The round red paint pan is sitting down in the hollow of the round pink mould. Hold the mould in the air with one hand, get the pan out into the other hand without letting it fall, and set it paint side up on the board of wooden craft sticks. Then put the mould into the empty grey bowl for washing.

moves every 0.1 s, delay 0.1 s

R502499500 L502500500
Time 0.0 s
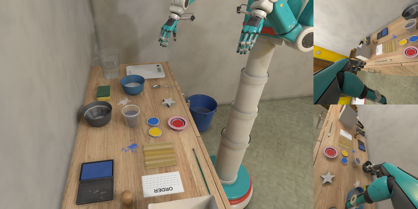C537 R517584468500600500441500420064t510492581i514569582m503570583r492570580l481569568e558539525 L573568415500600500559500580063t510508581i514431582m503430583r492430580l481431568e626566428

hold
Rr500493501l500499501
Ri501500500m501500500r500472496l501484505
Ri502500500r501461481l504464497
Rm501500500r502467465l505460479
Rm501500500r501484469l503475470
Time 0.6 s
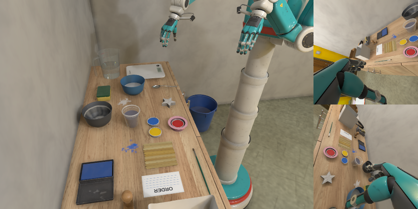C537 R517584468500600500441500420064t510492581i515569582m503570583r492542575l483550572e558539525 L573568415500600500559500580063t510508581i514431582m503430583r492430580l481431568e626566428

Rr501497482l501493476
Rl500501490
Rl500500498
Rl500500499 Lm500501500
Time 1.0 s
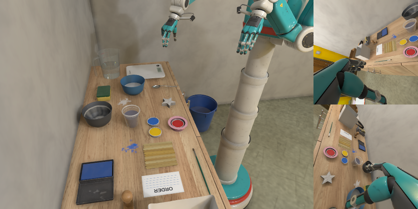C537 R517584468500600500441500420064t510492581i516569582m504570583r494527544l486526541e558539525 L573568415500600500559500580063t510508581i514431582m503430583r492430580l481431568e626566428

Li499500500m500513499r500507501l500501501
Rl500500498 Li497500500m500529490r500528496l501516505
Li497500500m501536475r501542478l504536497
Li497500500m501527471r502533465l505540479
Lm501512480r501514472l503525470
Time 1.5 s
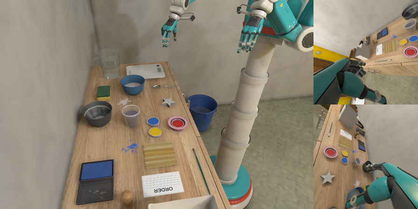C537 R517584468500600500441500420064t510492581i516569582m504570583r494527544l486526540e558539525 L573568415500600500559500580053t510508581i511431582m503460572r492459575l483450572e626566428

Lr500502486l501507476
Lm500501496r500500497l500500490
Rt500501500i500499500m500499500 Lm500500497r500500498
R501499497499500501500t500514501i500486501m500488500 L498497495496503501500l500500499
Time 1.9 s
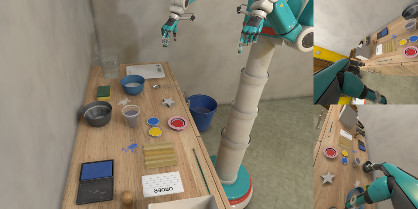C537 R517584468500600500441500420064t510492581i516569582m504570583r494527544l486525540e558539525 L573568415500600500559500580047t510508581i510431582m504472552r493473546l486475542e626566428

R500499491t500514501 L492493486491508502500
R499499483497499502500t500512500i500489500m500488500 L485488475484515503500r500500499l501500499
R499498476496499503500t500510500i500490500m500488500 L480484467477521503500r500500499
R500497473495499504500t500508500i500490500m500488500 L477480465473525504500r500500499l500500499
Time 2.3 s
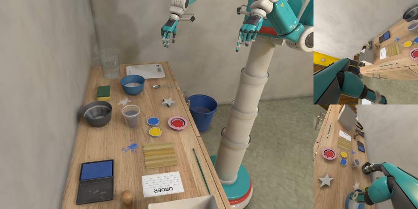C537 R517584464499600498441497419041t510506582i516556583m504558583r494527544l486525540e557540523 L569566409497599487568511572047t510508581i510431582m504472550r493473545l486475541e626564422

R501497472494499504500t500506500i500495500m500495500 L477479468472526504500r500500499e506482458
R503497472493498504500t500505500i500496500m500495500 L479478473472526505500e508479459
R504497473493498504500t500505499i499495499m500497499 L481478477472526505500
R506497474492498505500t502520493i499488496m500489496r500500499l501501499 L483478482472526505500
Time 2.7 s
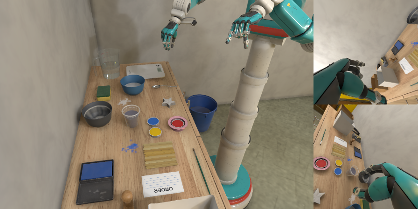C537 R516583452493599489443488419024t510514582i516547583m504548583r494527544l486525540e554546517 L559557394481586453587537533047t510508581i510431582m504472550r493473544l486475540e628557406

R508496474492498505500t500501500i500500499m500499500r499500500l501500500 L485479487472526504500
R512496474491498506500i500504501m500502501 L487480491472526504500
R515496476489498507500r500500501 L490480494472526505500
R518495479488497507500i500502501 L493481498472526505500
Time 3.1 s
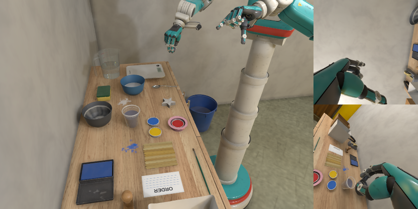C537 R519582440487597478447474419013t510520581i515543582m504543582r493527543l486526539e556552511 L551548387455561435588544482047t510508581i510431582m504472550r493473544l486475540e632550396

R520495482488496508500 L496482502472526505500
R520495487487497508500 L498484506473526505500
R520495492487497508500 L501486508473526504500
R517496497487497508500 L504488510474524504500
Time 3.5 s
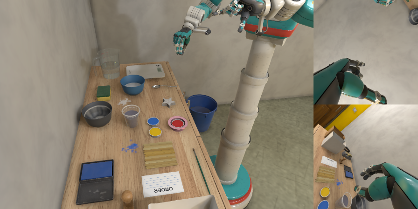C537 R526580432478589460454454424019t510517582i515545583m504545583r494527544l486525540e564558508 L547539388428530438569532435047t510508581i510431582m504472550r493473544l486475540e637540389

R514497500488497508500 L506490511476522504500
R510498502491498506500 L507492511480519503500
R506498502493498504500 L506495509485514502500
R503499501496499503500 L504497506491509501500
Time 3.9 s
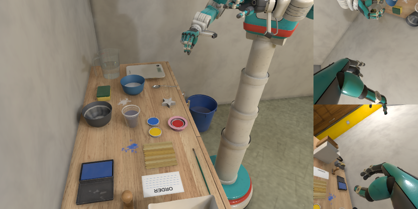C537 R532578431471578445463438431019t510516582i515545583m504545583r494527544l486525540e571559510 L548535392410508458543507410047t510508581i510431582m504472550r493473544l486475540e640529384

R501500501
L502499502
hold
hold
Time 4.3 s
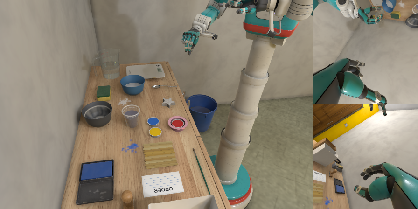C537 R532578431469576442465435433019t510516582i515545583m504545583r494527544l486525540e572559511 L549534394407504465535500406047t510508581i510431582m504472550r493473544l486475540e640526383

hold
R501499501
R502499501 L501499502
hold
L502499502
R501499501
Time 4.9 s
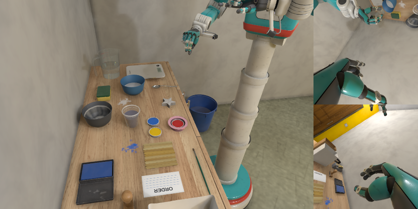C537 R532578431469576442465435433019t510516582i515545583m504545583r494527544l486525540e572559511 L549534394407504465535500406047t510508581i510431582m504472550r493473544l486475540e640526383

hold
hold
R501502501 L501502500
R501507501e498507499 L501507501e499508500
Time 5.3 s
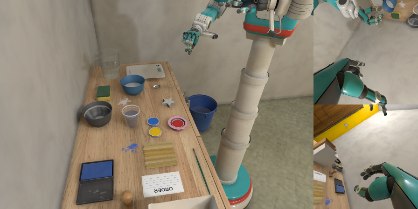C537 R532578431469576442465435433019t510516582i515545583m504545583r494527544l486525540e572559511 L549534394407504465535500406047t510508581i510431582m504472550r493473544l486475540e641526383

R501512500e498514499 L501512501e499513500
R501516500e498519499 L501516501e499517499
R501520501e499521499 L501519501e499521499
R501524501e499522499 L501524501e499525500
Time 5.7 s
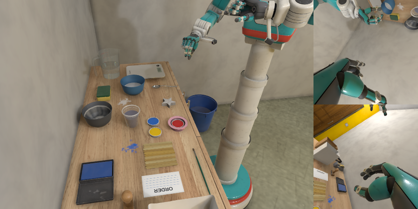C537 R532584431469576442465435433019t510516582i515545583m504545583r494527544l486525540e572564511 L549540394407504465535500406047t510508581i510431582m504472550r493473544l486475540e640531383

R501526501e499522498 L501526501e499526501
R501524501e499521498 L501524501e499524500
R501521501e499521499 L502521501e499522499
R501520501e499522499 L502520501e499521499
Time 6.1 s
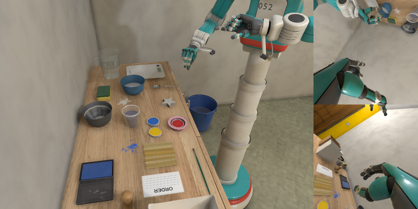C537 R532595431469576442465435433019t510516582i515545583m504545583r494527544l486525540e572572511 L549551394407504465535500406047t510508581i510431582m504472550r493473544l486475540e640541383

R501521501e499522499 L501521500e499522499
R501521501e499522498 L501522500e499522499
R501520500e499522499 L501521501e499521499
R501521500e499522499 L501521501e499522499
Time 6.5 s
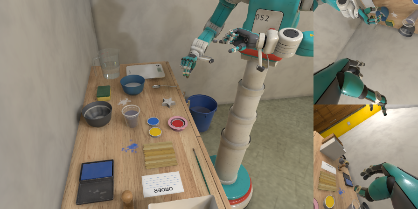C537 R532604431469576442465435433019t510516582i515545583m504545583r494527544l486525540e572582511 L549560394407504465535500406047t510508581i510431582m504472550r493473544l486475540e640551383

R501520501e499522499 L501520501e499521499
R501521501e499522499 L501521501e499522499
R501522501e499522499 L501522501e499523499
R501522500e499522498 L501522501e499523499
